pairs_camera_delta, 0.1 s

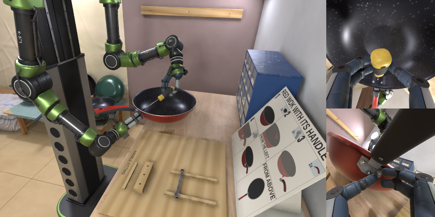R -104 27 964, 77 -59 25, 23 -10 -97, 5, tips 0 -14 129, 12 11 130, -12 7 128. L 26 -82 1034, -31 88 37, 57 48 -66, 25, tips 0 21 144, 12 -21 145, -12 -21 146. Base. Camera 1439, 2 -87 -49

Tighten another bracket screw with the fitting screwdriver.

R: position x=-7 y=+5 z=-2 grip=+4 thumb thumb_x=+0 thumb_y=-2 thumb_z=+0 index index_x=+0 index_y=+4 index_z=+2 middle middle_x=+0 middle_y=+1 middle_z=+0 | L: position x=+0 y=+2 z=+5 rotation rx=+10.8 ry=-8.0 rz=+4.4 grip=-15 thumb thumb_x=+0 thumb_y=-26 thumb_z=-13 index index_x=+0 index_y=+22 index_z=-8 middle middle_x=+0 middle_y=+23 middle_z=-9 | base forward=+0 left=+0 turn_left=+0.0
